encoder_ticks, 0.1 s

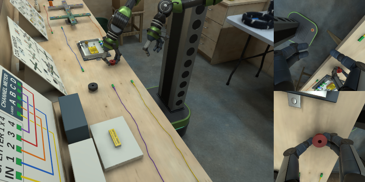R joints -49 12 63 -28 -46 -131, 419 121 17, -5 -2 -100, -97 -26 5, 23, tips 0 -22 145, 12 18 146, -12 18 146. L joints -19 -45 120 -36 -50 -117, 222 225 92, 0 0 -100, 90 43 0, 52, tips 0 35 132, 12 -34 133, -12 -34 133. Torso joints 812. Base. Camera 710 1116 657, -32 -70 -64, -92 39 4
1489,2179,2761,1727,1525,558,23,0,-22,145,12,18,146,-12,18,146,1829,1537,3411,1636,1477,711,52,0,35,132,12,-34,133,-12,-34,133,812,0,0,2048

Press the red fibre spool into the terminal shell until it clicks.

1489,2176,2775,1734,1513,549,8,0,-15,143,12,11,145,-12,11,145,1828,1537,3411,1635,1477,712,52,0,35,132,12,-34,133,-12,-34,133,812,0,0,2048
